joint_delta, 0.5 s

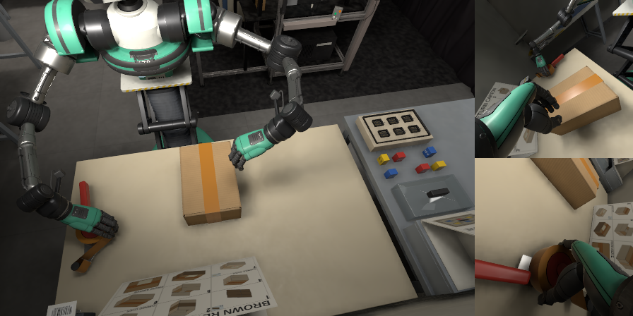R joints 58 39 -47 73 75 -77 -67, 583 -236 846, 14 -23 -96, 12 97 -22, 96, tips 15 -7 124, 21 112 120, 4 112 123, -13 109 121, -28 105 102. L joints 75 61 -56 82 119 -87 -66, 505 271 1020, -1 -13 -99, -6 99 -13, 12, tips 15 -33 124, 21 -61 125, 4 -61 126, -12 -61 122, -28 -63 109. Torso joints 259. Base. Camera 909 182 1711, -50 9 -86, 17 99 0

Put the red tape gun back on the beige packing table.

R495498499497497506498493t496531501i497488504m501481502r504488503l499501499 L500501500501500500500501t500500500i500500500m500500500r500500500l500499500
